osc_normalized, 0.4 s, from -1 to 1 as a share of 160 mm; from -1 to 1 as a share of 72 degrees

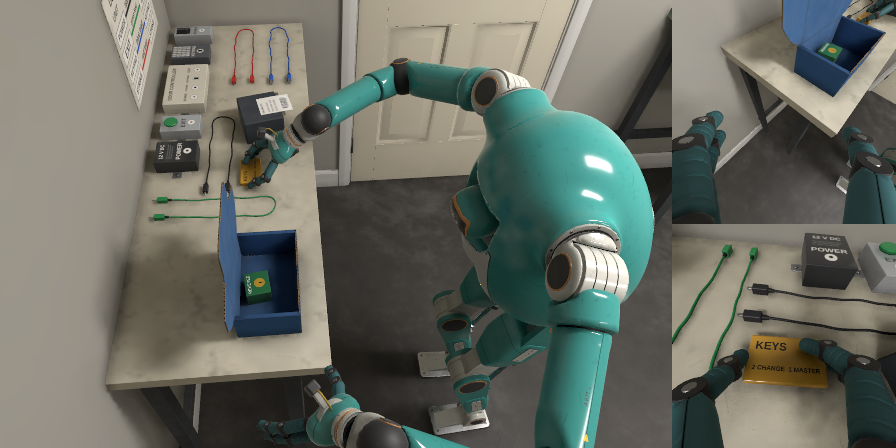R 633 -320 21, 74 1 -67, 9 -99 9, 68, tips 0 -47 146, 12 24 144, -12 52 146. L 538 347 125, 47 -57 -67, -77 -63 -1, 126, tips 0 75 145, 12 -74 147, -12 -74 147. Base. Camera 520 691 1047, -7 -62 -78, -100 10 1

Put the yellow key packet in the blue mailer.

[-0.004, -0.002, 0.089, 0.000, 0.000, 0.000, 0.16, 0.000, 0.000, 0.000, 0.000, 0.000, 0.000, 0.000, 0.000, 0.000, 0.083, -0.120, 0.074, 0.016, -0.037, -0.053, -0.74, 0.000, -0.077, 0.000, 0.000, 0.078, 0.001, 0.000, 0.078, 0.001, 0.000, 0.000, 0.000]
